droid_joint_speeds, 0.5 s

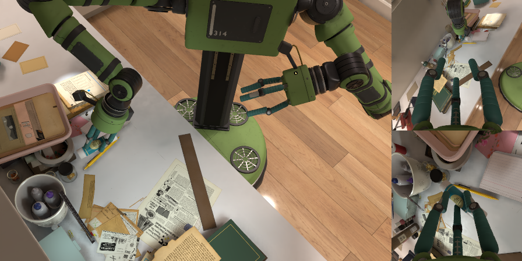R joints -50 122 31 132 -114 77 154, 402 -355 94, 23 -41 -88, -97 -18 -17, 33. L joints 46 42 -22 135 -83 70 -13, 371 25 307, 14 -90 -41, -99 -10 -11, 53. Torso joints 637. Camera 906 -107 1024, -52 2 -85, -6 100 6

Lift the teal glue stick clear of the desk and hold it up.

[0.19, -0.22, 0.20, -0.05, 0.73, -0.14, -0.19, 1.00, 0.48, -0.32, -0.41, 0.12, -0.35, 0.21, 0.31, 0.48, 0.000]
